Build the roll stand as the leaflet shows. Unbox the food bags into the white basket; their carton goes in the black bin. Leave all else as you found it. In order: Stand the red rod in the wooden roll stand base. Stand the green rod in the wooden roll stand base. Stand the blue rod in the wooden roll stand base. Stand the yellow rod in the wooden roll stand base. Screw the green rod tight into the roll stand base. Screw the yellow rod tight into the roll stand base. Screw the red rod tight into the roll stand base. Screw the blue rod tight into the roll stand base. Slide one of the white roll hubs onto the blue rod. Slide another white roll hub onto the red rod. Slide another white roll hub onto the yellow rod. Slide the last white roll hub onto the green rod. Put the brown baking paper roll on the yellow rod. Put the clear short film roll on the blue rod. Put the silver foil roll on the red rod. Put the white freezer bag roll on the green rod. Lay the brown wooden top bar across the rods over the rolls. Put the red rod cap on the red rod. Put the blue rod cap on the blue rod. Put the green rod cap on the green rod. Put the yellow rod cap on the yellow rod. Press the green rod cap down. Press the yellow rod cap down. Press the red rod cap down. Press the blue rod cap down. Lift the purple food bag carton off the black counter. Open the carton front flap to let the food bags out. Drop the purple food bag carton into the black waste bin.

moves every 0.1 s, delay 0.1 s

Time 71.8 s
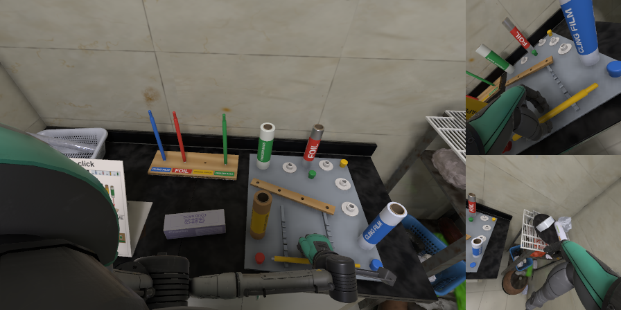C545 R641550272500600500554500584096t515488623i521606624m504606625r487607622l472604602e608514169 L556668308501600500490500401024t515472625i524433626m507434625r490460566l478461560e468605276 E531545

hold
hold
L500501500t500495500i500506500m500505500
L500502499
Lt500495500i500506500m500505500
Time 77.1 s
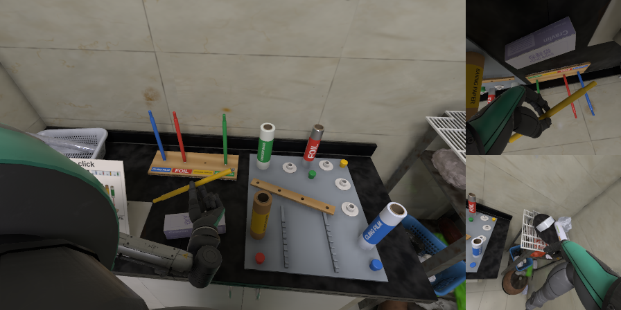C545 R641551272500600500554500584096t515488623i521606624m504606625r487607622l472604602e608514169 L473626346477462590481411458009t516465624i524442626m505442625r490457556l478459551e410582299 E531545

L488504529502506530500
L489504530501505530500t503476491m500510495
L491504531501505530500
L491503531501505530500
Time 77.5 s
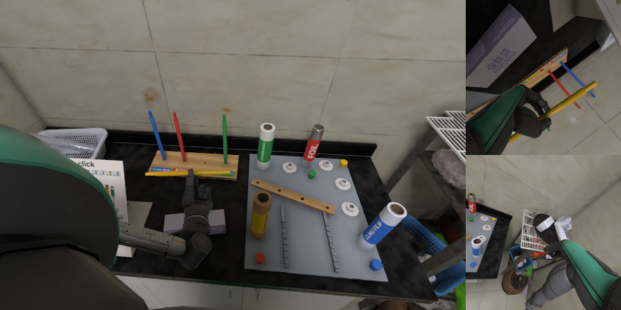C545 R641551272500600500554500584096t515488623i521606624m504606625r487607622l472604602e608515169 L470627358502454589516412455009t515465624i524442626m506442625r490457556l478459551e410579302 E531545

L493503532501504531500
L494502534501504531500
L496502535500503531500
L496502536500503531500
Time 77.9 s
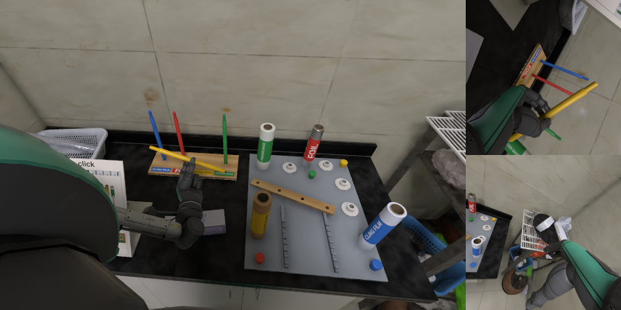C545 R641551272500600500554500584096t515488623i521606624m504606625r487607622l472604602e608515169 L469629374530460587553432450009t515465624i524442626m506442625r490457556l478459551e411577305 E531545

L499502537500503532500e508496512
L500502538500502532500e510496512
L501501539499502532500
L502501539499502532500
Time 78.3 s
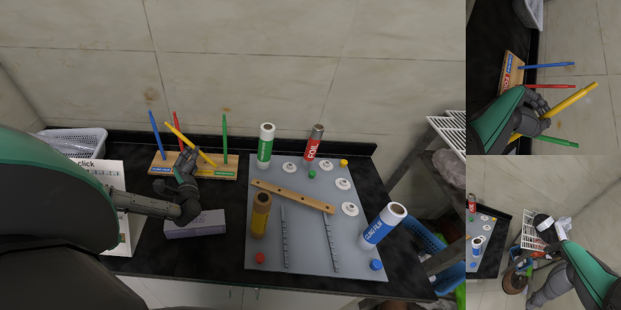C545 R641550272500600500554500584096t515488623i521606624m504606625r487607622l472604602e608514169 L470630389548477585576462447009t515465624i524442626m506442625r490457556l478459551e415576310 E531545

L504501540499501532500
L506502539499501531500
L505507532499500526500
L504513523499500518500
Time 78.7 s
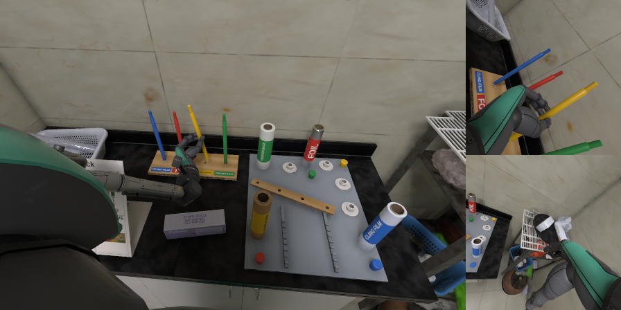C545 R641551272500600500554500584096t515488623i521606624m504606625r487607622l472604602e608514169 L472632403554495584584493446009t515465624i524442626m506442625r490457556l478459551e423577313 E531545

L502516511499500509500t502476491
L501515503
L500512499
L500508499
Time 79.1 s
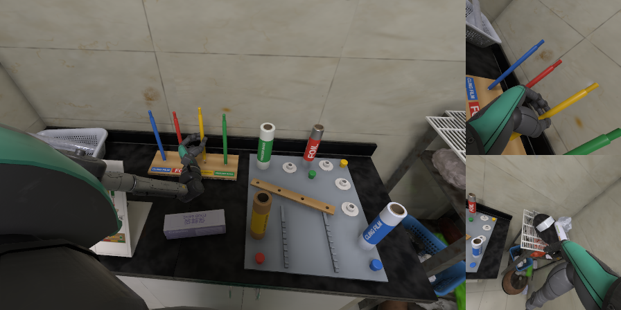C545 R641551272500600500554500584096t515488623i521606624m504606625r487607622l472604602e608514169 L473639406554500584584499446009t514465624i524442626m506441625r490457556l478459551e428580313 E531545

hold
hold
L500500500
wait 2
L499502501500500499500
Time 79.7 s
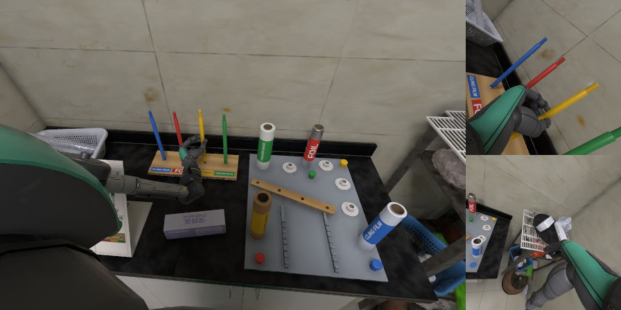C545 R641551272500600500554500584096t515488623i521606624m504606625r487607622l472604602e608514169 L473640406554500584584499446009t514465624i524442626m506441625r490457556l478459551e429581313 E531545

L498504502500500498500
L498504502500500498500
hold
hold
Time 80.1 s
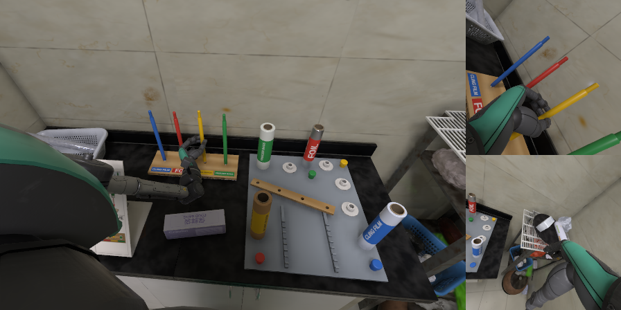C545 R641551272500600500554500584096t515488623i521606624m504606625r487607622l472604602e608514169 L472641406554499584584497446009t514465624i524442626m506441625r490457556l478459551e430582313 E531545

hold
L500500500
hold
L501501500
L500502500
L500503500
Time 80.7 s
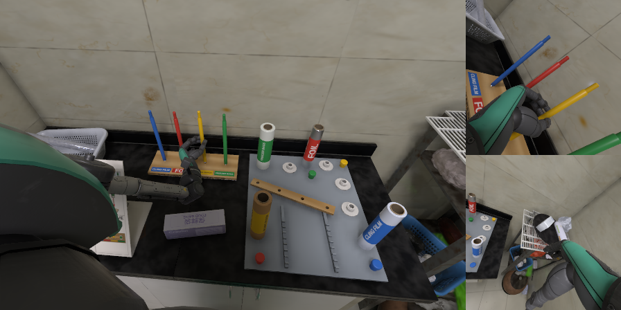C545 R641551272500600500554500584096t515488623i521606624m504606625r487607622l472604602e608514169 L472642406554499584584497446009t514465624i524442626m506441625r490457556l478459551e431582313 E531545

L500503500
L501503500
L500504500
hold
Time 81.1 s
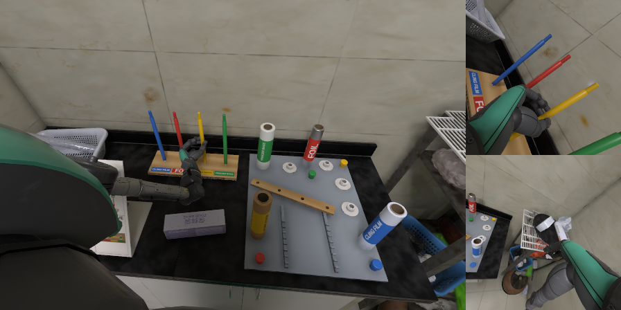C545 R641551272500600500554500584096t515488623i521606624m504606625r487607622l472604602e608514169 L472643406554499584584497446009t515465624i524442626m506441625r490457556l478459551e433583312 E531545

L500501500t503476490i497514495m500510496
hold
hold
L500501499t501488496i498507497m500505498
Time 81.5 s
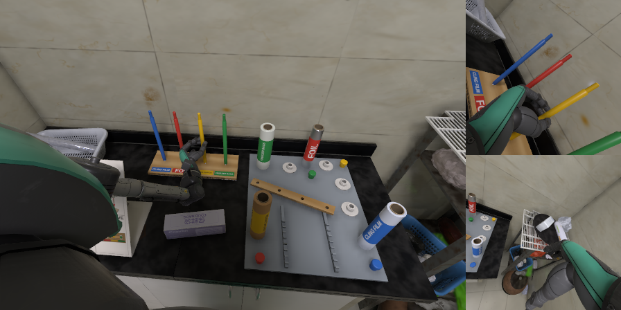C545 R641551272500600500554500584096t515488623i521606624m504606625r487607622l472604602e608514169 L472643406554499584584497446009t515465624i524442626m506441625r490457556l478459551e433583312 E531545

L499501498t499500500i500500499m499500500
Lt500501500i500499500m499499500
Lt500502500i500499500m500499500
Lt500502500i500498500m500498499
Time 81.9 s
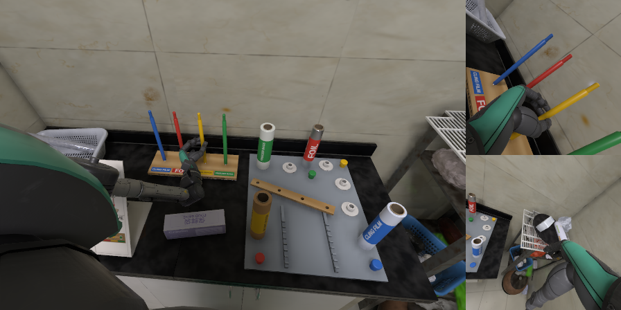C545 R641551272500600500554500584096t515488623i521606624m504606625r487607622l472604602e608514169 L472644406554499584584497446013t515467625i524440626m506439626r490457556l478459551e432583312 E531545

Lt500502500i500498500m500498500
Lt500507500i500492500m500492500r500502504l500500502
Lt500508500i500492500r500501504l500501503
Lt500506500r500502507l501502506
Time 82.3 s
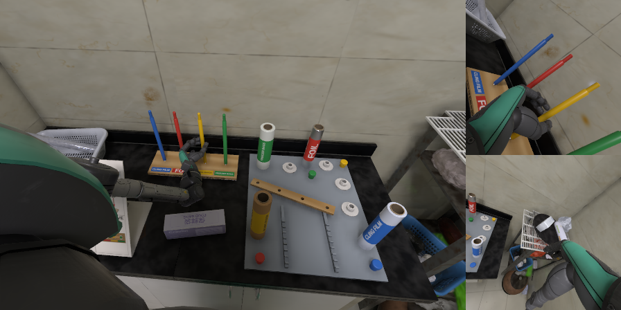C545 R641551272500600500554500584096t515488623i521606624m504606625r487607622l472604602e608514169 L472644406554499584584497446028t515474625i524432626m506432626r490458559l478459553e432583312 E531545

hold
Lr500500503l500500503
Rm500499500 Lr500500502l500500502
Ri498500500m500488501r500494501l500499500 Lr500500502
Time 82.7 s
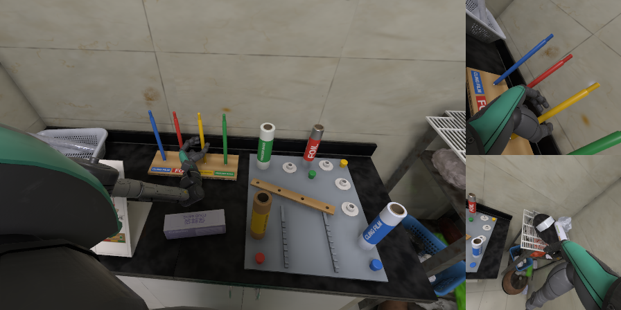C545 R641551272500600500554500584096t515488623i521606624m504606625r487607622l472604602e608514169 L472644406554499584584497446031t515476625i524431626m506431626r490459564l478460558e432583312 E531545

Ri496500500m500457488r500467498l502482507
Ri495500500m502443464r502439474l505451500 Lr500500502l501500501
Rm502459455r502447453l507439474
Ri498500500m502482467r504472453l505458452
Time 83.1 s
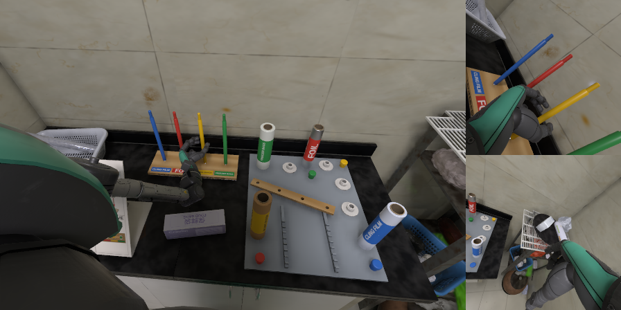C545 R641551272500600500554500584073t515488623i516604624m505548591r489546595l476552600e608514169 L472644406554499584584497446031t515476625i524431626m506431626r490459566l479461559e432583312 E531545

Rr501494474l503486463
Rm500498493r500499492l500500482
Rr500500498l500501496
Rr500500498l500501497 L497500495
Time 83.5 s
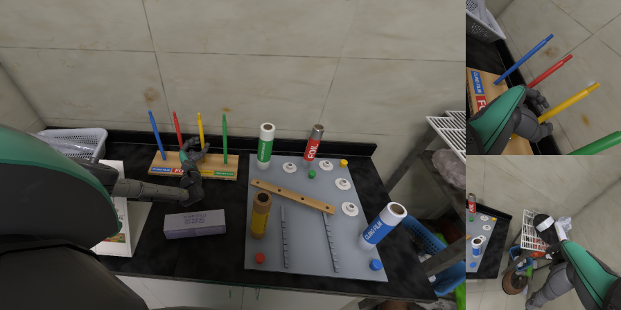C545 R641551272500600500554500584072t515488623i515606624m506543575r490540570l478538561e608514169 L472644406554499584584497446031t515476625i524431626m506431626r490459566l479461559e432583312 E531545

L491500486
Rr500500498 L487491479
Rr500500498 L486472477
Rl501500500 L488452482
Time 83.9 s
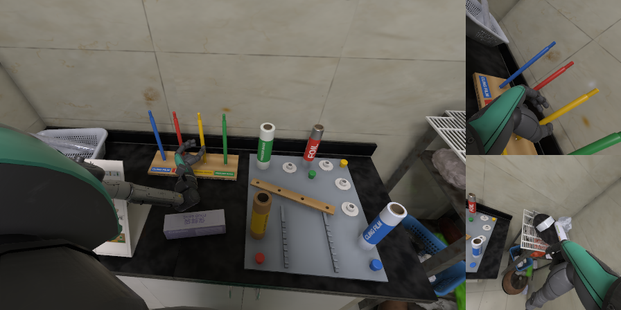C545 R641551272499600500554500584072t515488623i515606624m506543575r490540567l478539560e608514169 L467639399554500584584497446031t515476625i524431626m506431626r490459566l479461559e422579311 E531545

Rr500501499 L493439490
L496433497501500498500
L496432502501498494500
L492441504501495487500
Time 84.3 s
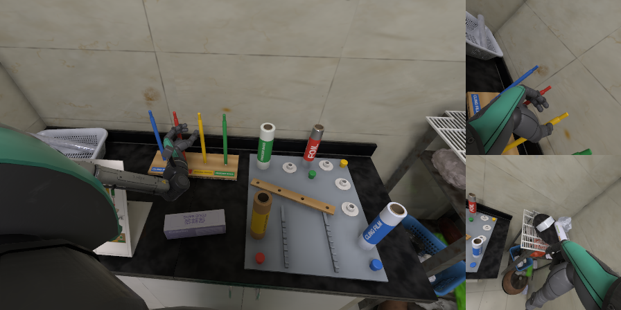C545 R641551272500600500554500584072t515488623i515606624m506543575r490540566l479539560e608514169 L465613397553498585585494447031t515476625i524431626m506431626r490459566l479461559e407562312 E531545

L487459506501492478500
L483475507501490472500
L483485508501488470500
L483489507502488470500
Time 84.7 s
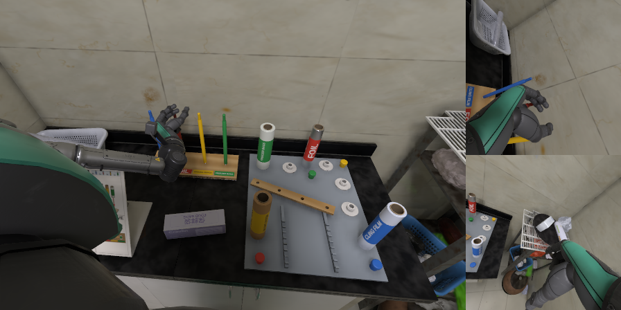C545 R641551272500600500554500584072t515488623i515606624m506543575r490540566l479539560e608514169 L458600400537482591584464459031t515476625i524431626m506431626r490459566l479461559e404557311 E531545

L486492506502488470500e503498504
L487493505502488471500
L488493505503488471500
L489493504504488471500
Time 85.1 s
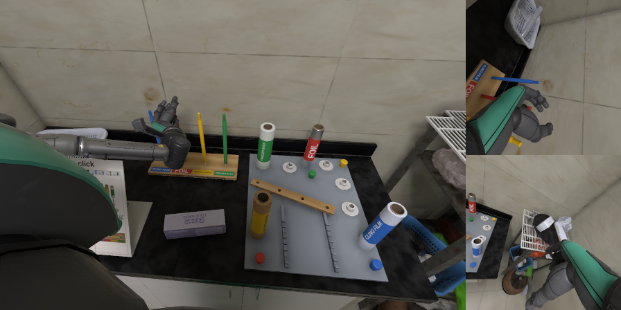C545 R641550272500600500554500584072t515488623i515606624m506543575r490540566l479539560e608514169 L451596402510469595567432471031t515476625i524431626m506431626r490459566l479461559e404556312 E531545

L490493503504488472500
L491493502504488472500
L492492502504488472500
L493492502504488472500
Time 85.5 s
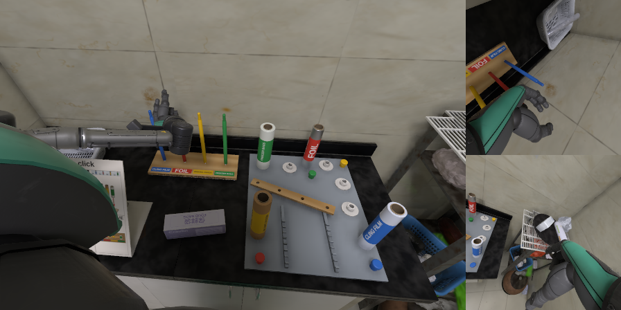C545 R641550272500600500554500584072t515488623i515606624m506543575r490540566l479539560e608514169 L446593403477467592535409477031t515476625i524431626m506431626r490459566l479461559e405556313 E531545

L495492501505488473500
L496492500505487473500
L496492499505487473500
L497491499505488474500
